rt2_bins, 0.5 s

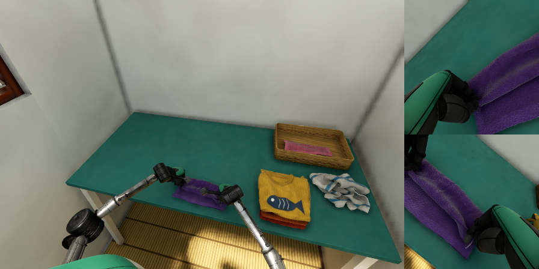R 663 -83 832, -7 12 -99, 98 20 -4, 0, tips 14 67 112, 20 44 121, 4 50 123, -12 48 121, -28 50 109. L 698 129 833, -3 0 -100, -100 2 3, 0, tips 18 -47 122, 21 -60 127, 4 -50 123, -13 -48 122, -27 -51 109. Base. Camera 141 -189 1651, 74 25 -62, 30 -95 -4

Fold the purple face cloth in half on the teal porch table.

0 121 130 125 128 127 128 255 128 128 128 128 128 128 128 128 128 128 128 128 128 128 128 124 129 124 128 128 128 255 128 128 128 128 128 128 128 128 128 128 128 128 128 128 128 128 128 128
